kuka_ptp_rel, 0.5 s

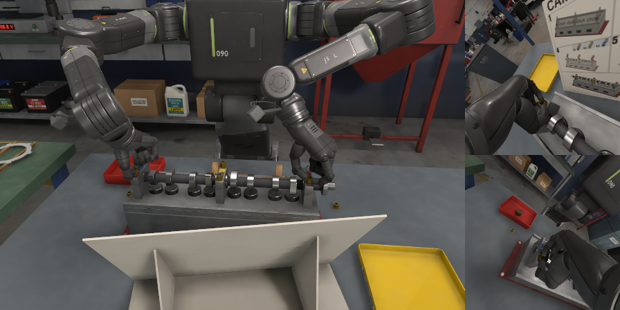R joints 92 23 -106 59 122 -106 -141, 472 -185 162, 0 0 -100, -100 5 0, 2, tips 18 34 106, 18 58 108, 6 44 68, -10 41 60, -21 40 54. L joints 103 33 -117 108 66 -93 134, 468 207 162, 0 0 -100, -54 -84 0, 2, tips 17 -34 106, 18 -58 108, 7 -44 68, -10 -40 61, -21 -40 55. Torso joints 342. Base. Camera 1079 128 582, -86 -13 -50, -13 99 -2

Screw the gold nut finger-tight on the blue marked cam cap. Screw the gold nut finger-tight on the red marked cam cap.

R: PTP_REL {A1 1.32, A2 17.50, A3 -0.24, A4 16.80, A5 9.29, A6 32.37, A7 47.38}
R: GRIP(0.0)
R: SET_middle({middle_x 0.0, middle_y 0.5, middle_z -3.0})
R: SET_ring({ring_x 0.1, ring_y 0.6, ring_z -1.2})
R: SET_little({little_x -0.7, little_y -0.1, little_z -2.3})
L: PTP_REL {A1 6.41, A2 16.48, A3 -8.69, A4 6.56, A5 -11.12, A6 40.72, A7 -54.12}
L: GRIP(0.0)
L: SET_thumb({thumb_x 0.2, thumb_y -1.1, thumb_z 0.1})
L: SET_middle({middle_x 0.0, middle_y 0.0, middle_z -3.0})
L: SET_ring({ring_x -0.4, ring_y -1.2, ring_z -2.8})
L: SET_little({little_x -0.3, little_y -1.2, little_z -2.1})
